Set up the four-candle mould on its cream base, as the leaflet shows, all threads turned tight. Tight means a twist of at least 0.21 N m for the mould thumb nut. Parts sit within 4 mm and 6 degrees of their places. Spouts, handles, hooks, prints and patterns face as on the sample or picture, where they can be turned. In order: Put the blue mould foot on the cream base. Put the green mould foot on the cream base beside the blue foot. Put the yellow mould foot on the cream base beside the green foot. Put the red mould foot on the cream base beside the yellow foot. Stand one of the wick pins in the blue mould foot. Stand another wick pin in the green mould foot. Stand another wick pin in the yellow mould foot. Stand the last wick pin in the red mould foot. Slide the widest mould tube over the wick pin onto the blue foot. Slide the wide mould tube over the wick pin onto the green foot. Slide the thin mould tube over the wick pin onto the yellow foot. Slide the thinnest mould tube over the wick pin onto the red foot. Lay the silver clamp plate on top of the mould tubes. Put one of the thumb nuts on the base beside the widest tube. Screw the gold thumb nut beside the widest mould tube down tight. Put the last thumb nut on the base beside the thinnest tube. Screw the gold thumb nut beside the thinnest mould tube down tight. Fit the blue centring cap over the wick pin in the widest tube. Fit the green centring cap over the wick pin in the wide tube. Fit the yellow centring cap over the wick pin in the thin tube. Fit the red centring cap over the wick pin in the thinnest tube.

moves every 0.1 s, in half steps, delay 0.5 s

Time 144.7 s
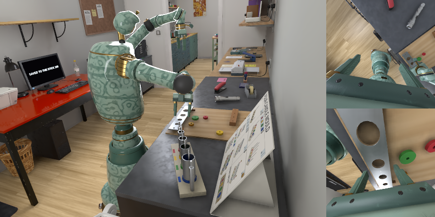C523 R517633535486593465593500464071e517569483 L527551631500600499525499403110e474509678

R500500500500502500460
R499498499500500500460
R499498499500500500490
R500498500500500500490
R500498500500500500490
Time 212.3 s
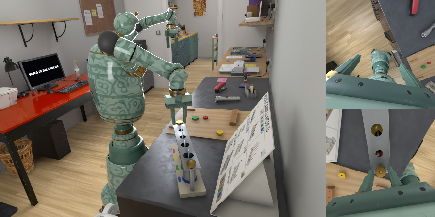C523 R510608465500600500408500460038e446519463 L513551654500600499545499411110e451510689

R500500500499392501500e489546489
R500500500501390501500
R499500501501390501500e491546492
R499500501501392501500
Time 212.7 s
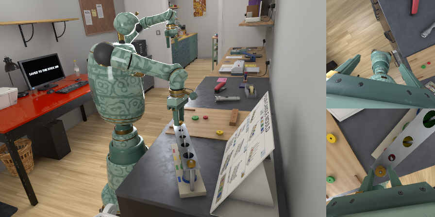C523 R510608465500600500467500405038e442529460 L512551654500600499545499411110e450510689

R500500500501392501500e493542496
R500500500500392500500e494546497
R500498500500392500500e494548497
R499498499501392501500
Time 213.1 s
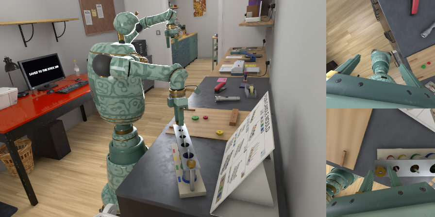C523 R510608465500600500538500408038e440536458 L512551654500600499545499411110e450510689

R499500499501390501500e501542499
R499500501501392501500e501548499
R499500501500392500500
R500500500500392500500e501540501
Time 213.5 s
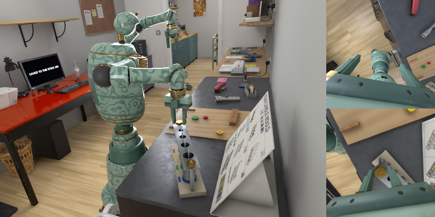C523 R511608465500600500594500465038e438546457 L513551654500600499545499411110e451510689

R500500500501390501500e506548503
R500500500501390501500
R500500500501392501500e507542504
R499500501501392501500
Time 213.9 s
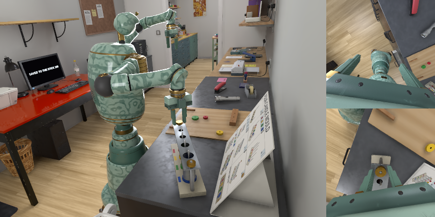C523 R510608465500600500589500545038e438556456 L513551654500600499545499411110e450510689

R500500500500400500500e510542507
R500500500500438500500
R500500500500478500500
hold
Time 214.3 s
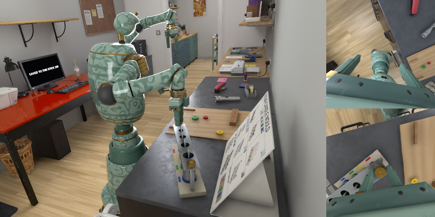C523 R510608465500600500526500596038e439565457 L513551654500600499545499411110e450510689

R499498501500502500462
hold
hold
hold
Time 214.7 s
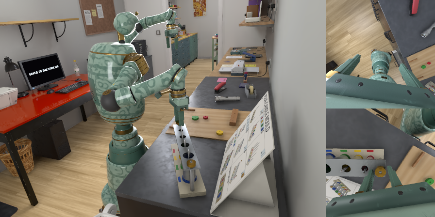C523 R510608465500600500468500595038e441573458 L513551654500600499545499411110e450510689

hold
hold
R499498501500546500500
R499498501500592500500e490462493
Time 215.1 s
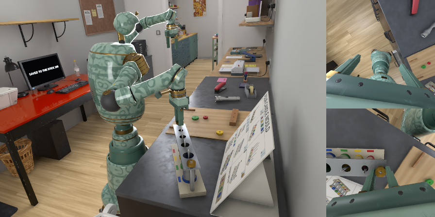C523 R510608465500600499469500595028e441573458 L513551654500600499545499411110e450510689

R499498501500608500500
R499498501499610499500e491456494
R499498501499610499500
R499498501499612499500e494456497
R499498501500612500500
R499498501500610500500e499454499
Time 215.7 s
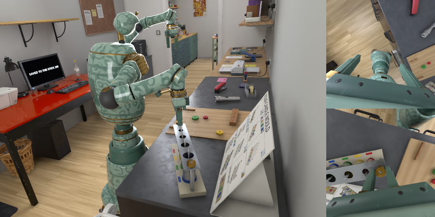C523 R510608465500600500512500599028e439566457 L513551654500600499545499411110e450510689

R499498501497610500500e500458500
R499498501497610500500
R499498501500610500500e501452501
R499498501500610500500e504456501
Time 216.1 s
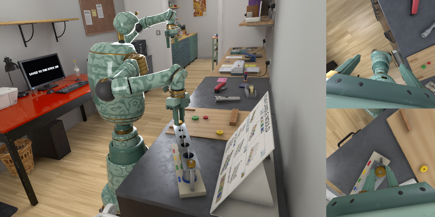C523 R510608465500600500581500559028e438557457 L513551654500600499545499411110e450510689

R499498501499610499500
R500498500499612499500e506454506
R500498500499612499500e509458506
R500498500499610499500e510458507
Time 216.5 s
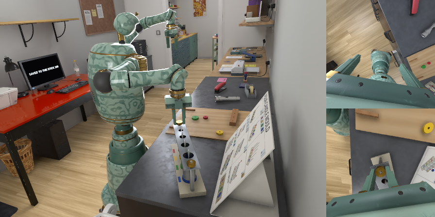C523 R510608465500600500598500481028e438547457 L513551654500600499545499411110e450510689

R500498500499608499500
R500498500497608500500e513456510
R500498500497608500500
R500496500497608500500e514456511
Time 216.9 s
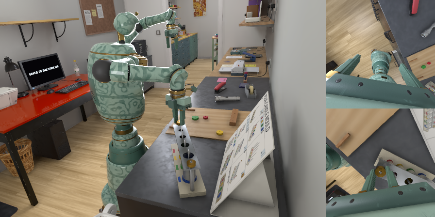C523 R510608465500600500551500414028e440538458 L513551654500600499545499411110e450510689

R500496500497608500500
R500496500497610500500e520456514
R500496500497610500500
R500496500497608500500e524454518
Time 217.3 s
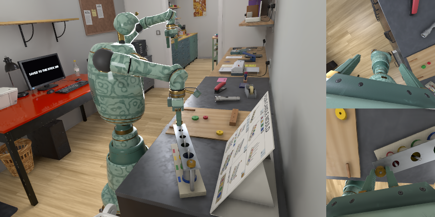C523 R510609465500600501482501402028e442530459 L513551654500600499545499411110e450510689

R499496499497608500500
R499496499499602499510e526458520
R500496500497564500500
hold
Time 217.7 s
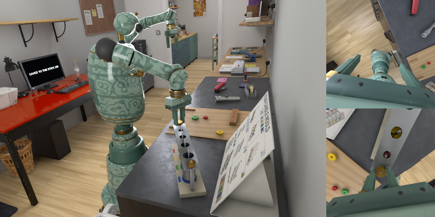C523 R510609465500600501410500456028e447518463 L513551654500600499545499411110e450510689

R499500499500502500500
R499500499
hold
hold
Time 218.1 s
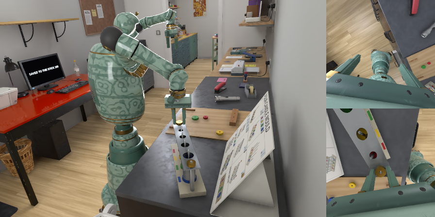C523 R510609465500600501403500524038e451511466 L513551654500600499545499411110e450510689

R499500501500454500500e484522490
R500500500501408501500
R499500499501390501500e473546479
R499500499500390500500
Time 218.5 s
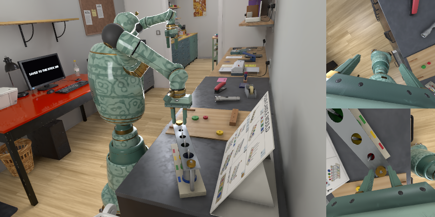C523 R510608465500600500406500534038e452510466 L513551654500600499545499411110e450510689

R500500500500390500500e477546483
R500500500500390503500
R500500500500390503500e483546486
R499500501501390501500
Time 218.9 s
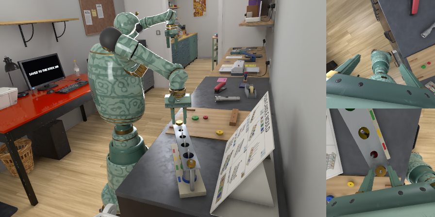C523 R510608465500600500400500500038e449514465 L513551654500600499545499411110e451510689

R499500501501390501500e484546487
R499500499501390501500
R500500500501390501500e490544490
R499500501501392501500
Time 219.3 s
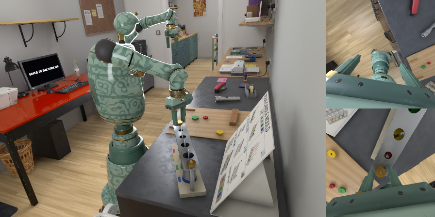C523 R510608465500600500433500426038e444524461 L513551654500600499545499411110e451510689

R500500500500390500500e491544494
R499500499500390500500e493548496
R500500500501390501500e496546496
R500500500501390501500
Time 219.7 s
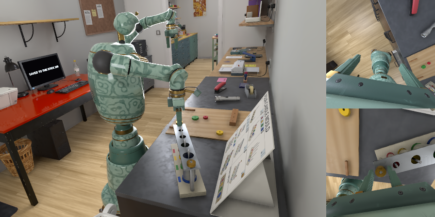C523 R510608465500600500521500402038e440536458 L513551654500600499545499411110e450510689

R499500501500390500500e499544499
R497500500500390500500
R499500499501390501500e500546500
R500500500501392501500
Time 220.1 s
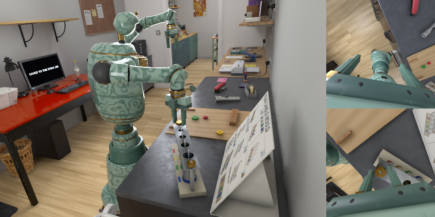C523 R510609465500600500581500441038e439544457 L513551654500600499545499411110e450510689

R501500501500390500500e506548503
R499500501500390500500
R497500500501390501500e507544504
R500500500501390501500
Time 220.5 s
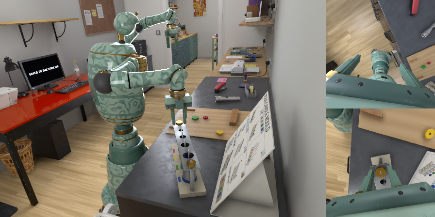C523 R510609465500600500598500521038e438553457 L513551654500600499545499411110e450510689

R500500500500390500500e510544507
R500500500500398500500
R500500500501436501500
hold
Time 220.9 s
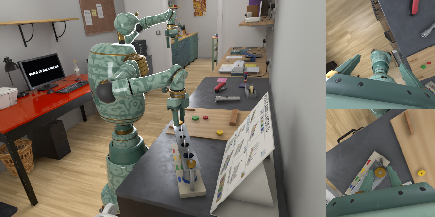C523 R510609465500600500541500591038e439566457 L513551654500600499545499411110e450510689

R500498500500498500500
R499498501500500500462
hold
hold
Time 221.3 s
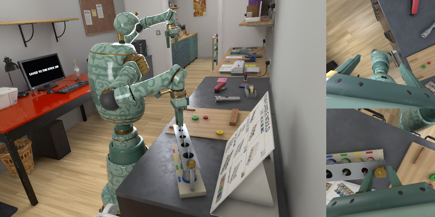C523 R510609465500600500466500594038e441573458 L513551654500600499545499411110e450510689

R499500501
hold
hold
R499500501500548500500e496492499
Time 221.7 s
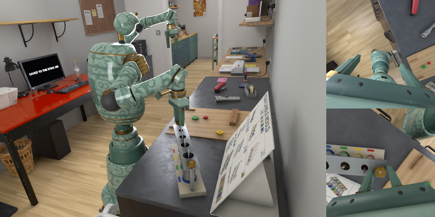C523 R510609465500600500462500593030e441573458 L513551654500600499545499411110e450510689

R499500501499594499500
R499500501499610499500e491460494
R499500501499610499500
R499500501497612500500e491452494
R499500501497612500500
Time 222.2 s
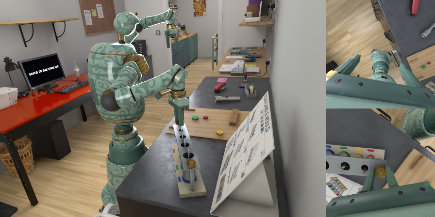C523 R510609465500600500467500594028e441573458 L513551654500600499545499411110e450510689

R499500501500612500500e497454497
R499500501500612500500e499458499
R499500501499612501500e501456499
R499500501499612499500
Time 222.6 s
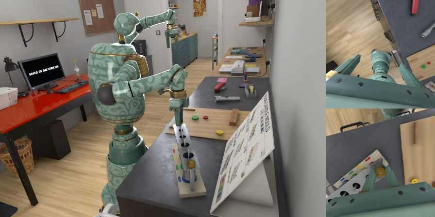C523 R510609465500600500555500584028e439563457 L513551654500600499545499411110e451510689

R499498501499612499500e501452501
R499498501499612501500e504456501
R499498501500612500500
R500498500499612499500e507454504
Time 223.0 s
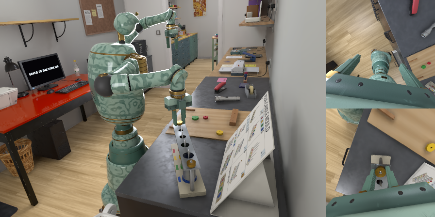C523 R510609465500600500597500526028e438555457 L513551654500600499545499411110e450510689

R500498500497610500500
R500498500499610499500e510456507
R500498500499610499500e509460508
R500498500499610499500
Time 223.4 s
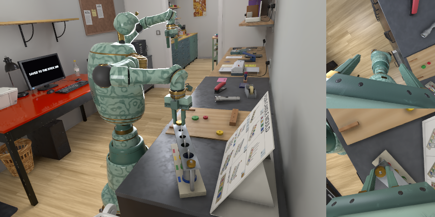C523 R510609465500600500577500437028e439543457 L513551654500600499545499411110e451510689

R500498500499610499500e513456510
R500498500497610500500e516460510
R500498500497610500500
R500498500497610500500e520454514
